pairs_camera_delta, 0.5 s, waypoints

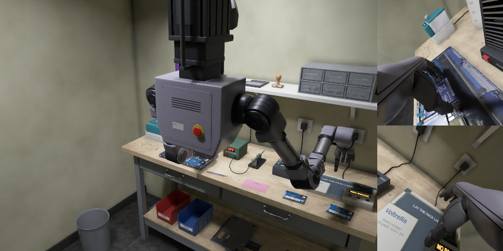R 737 192 1443, 2 93 37, 58 -31 75, 96, tips 15 -12 123, 26 105 124, 5 106 125, -16 106 122, -40 102 103. L 0 161 1837, 0 93 36, 80 21 -56, 76, tips 15 -1 125, 25 -92 125, 5 -92 126, -15 -92 122, -37 -88 109. Base. Camera 858, -2 -93 -37

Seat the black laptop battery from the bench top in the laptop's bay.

R: position x=+0 y=+0 z=+0 | L: position x=+7 y=-3 z=+6 rotation rx=-0.3 ry=-0.7 rz=+0.1 grip=-1 thumb thumb_x=+0 thumb_y=+0 thumb_z=+0 index index_x=+0 index_y=+0 index_z=+0 middle middle_x=+0 middle_y=+0 middle_z=+0 ring ring_x=+0 ring_y=+0 ring_z=+0 little little_x=+0 little_y=-3 little_z=-1 | base forward=+0 left=+0 turn_left=+0.0
